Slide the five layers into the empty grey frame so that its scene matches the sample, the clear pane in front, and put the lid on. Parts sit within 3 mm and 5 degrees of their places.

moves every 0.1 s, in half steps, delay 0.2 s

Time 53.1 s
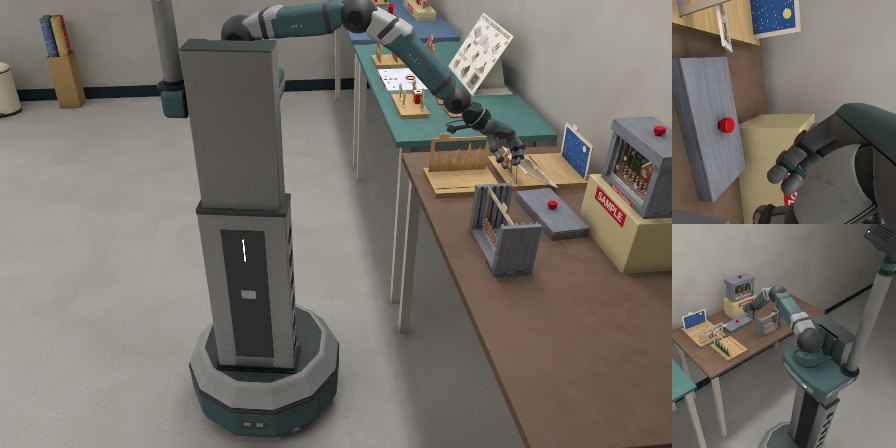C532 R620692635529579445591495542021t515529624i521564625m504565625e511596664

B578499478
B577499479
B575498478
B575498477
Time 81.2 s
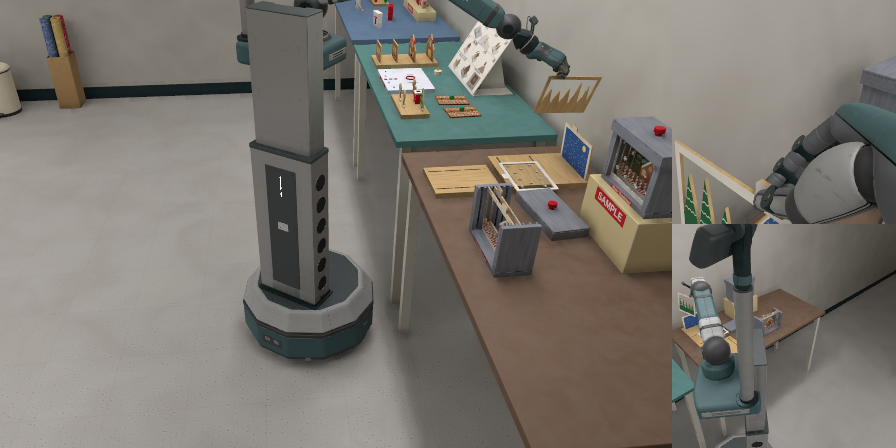C532 R675656718554576536558496419000t521539625i520554624m507549622e548585741

B435497553
R499498497500500500500 B434497554
B434497554
B436497551
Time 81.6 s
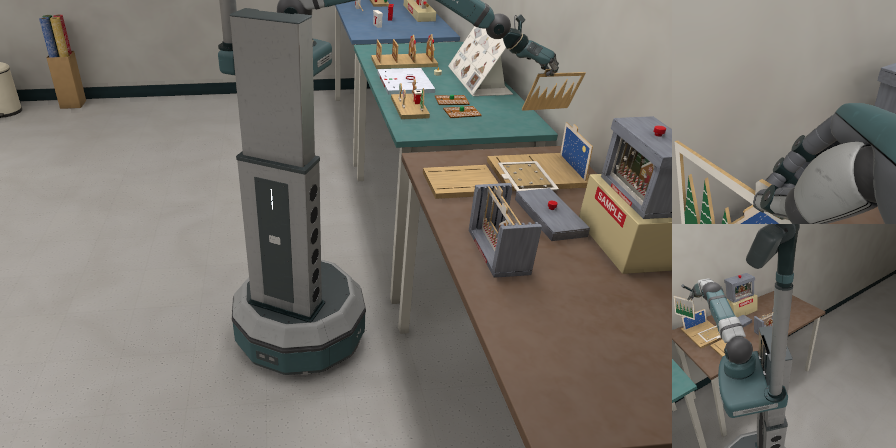C532 R667656724549576542568497427000t521539625i520554624m507549622e537585730

B441497548
B449498542
R500500503 B459498533
B471499523
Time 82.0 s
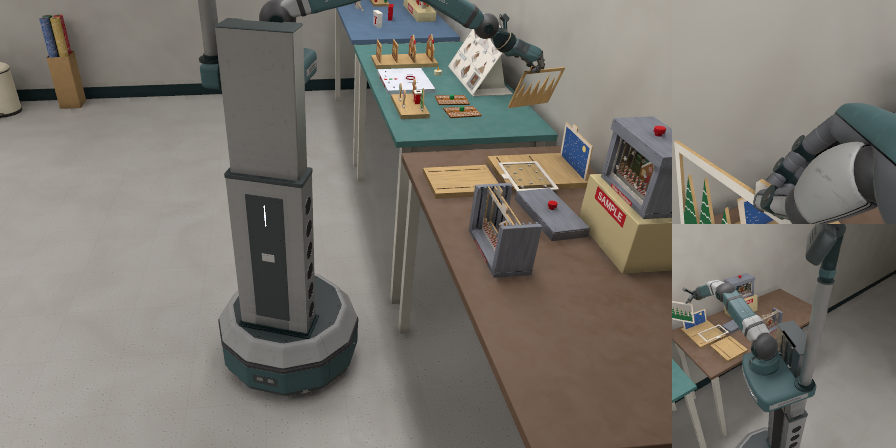C532 R657656731542576549578497438000t521539625i520554624m507549622e529585718

B484499513
R500500500 B494500504
R501500501 B497500503
B494500504
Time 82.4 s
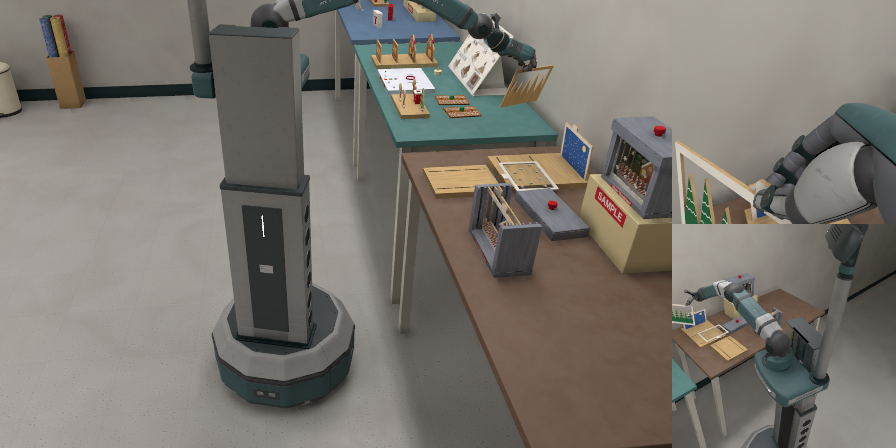C532 R653656732539576551582497442000t521540625i520554624m507549622e526585714

B489499505
B485499506
B482499506
B478499507
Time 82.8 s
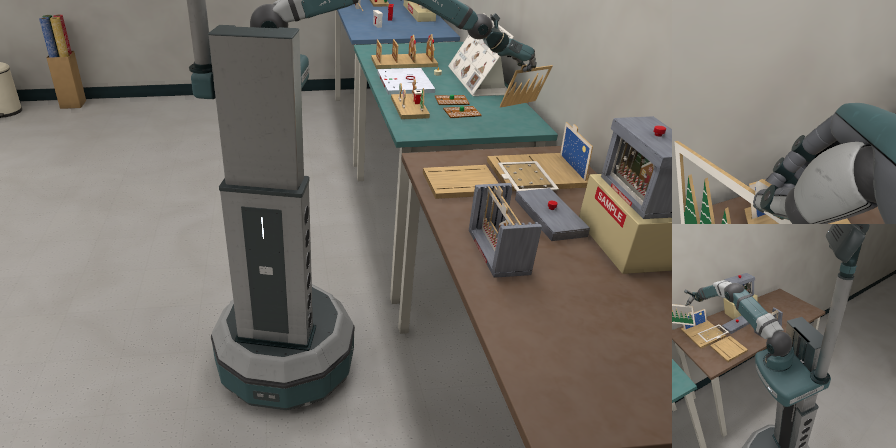C532 R652656732539576552582496443000t521540625i520554624m507549622e525585711

B474499508
B470499509
B466499509
B463499511
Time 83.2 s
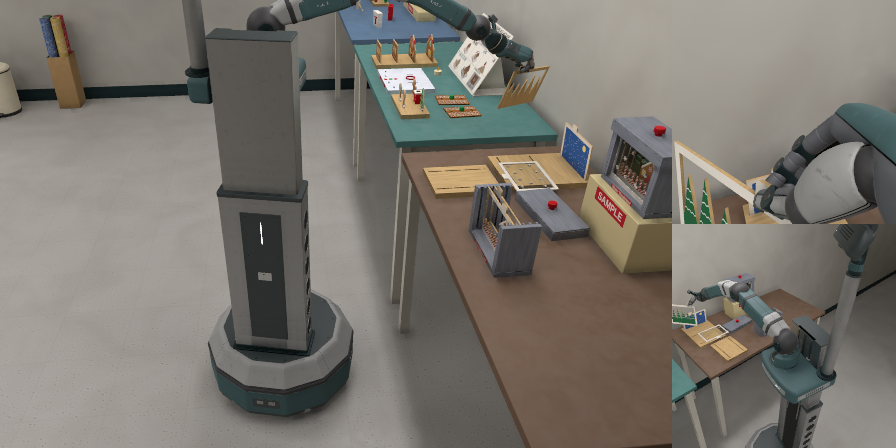C532 R649656728537576553584496446000t521540625i520554624m507549622e523585703

B460499512
B457499514
B453499515
B449499516
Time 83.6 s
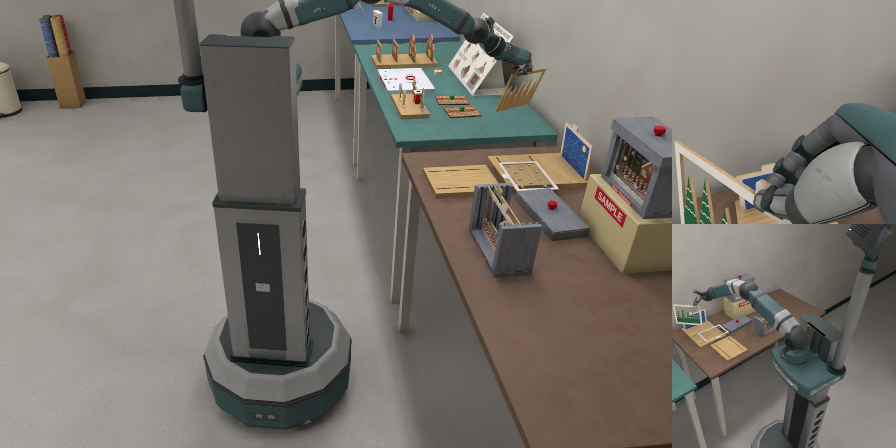C532 R646656721535576554586496449000t521540625i520554624m507549622e520585690

R499500498 B447499517
B444499518
B442499519
R499500503 B439499521
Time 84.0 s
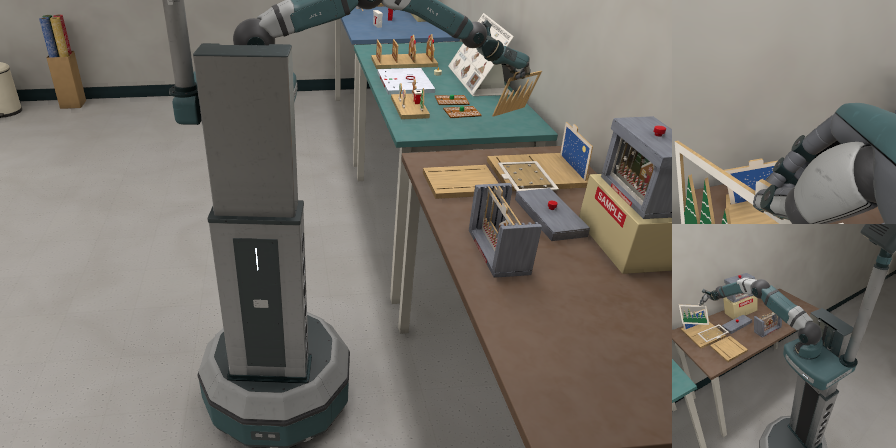C532 R641656711532576556589496454000t521540625i520554624m507549622e517585673

B437499522
B434499523
B432499524
B430499526
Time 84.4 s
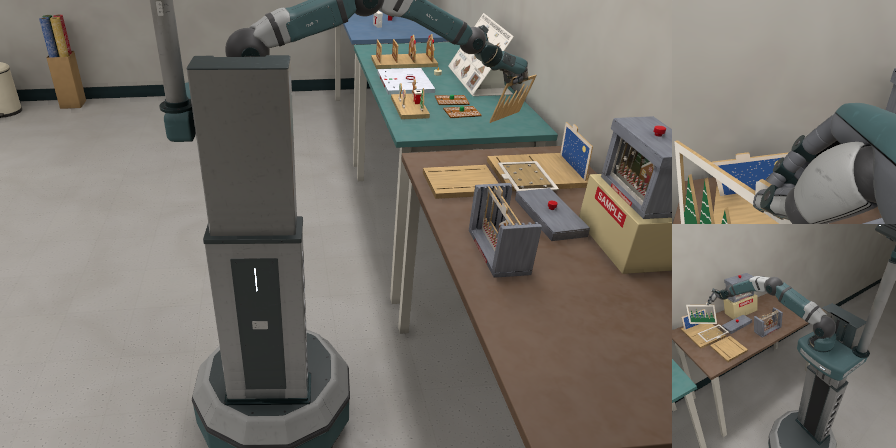C532 R635656697528576558592496461000t521540625i520554624m507549622e515585652

B428499527
B426499528
B425498529
B424498530
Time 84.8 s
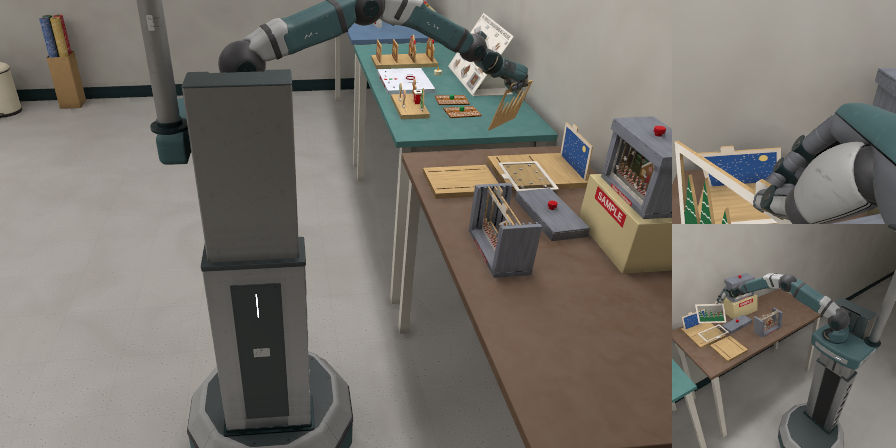C532 R631656684524576560594496467000t521540625i520554624m507549622e514585628

B423498530
B422498529
B422498530
B421498530
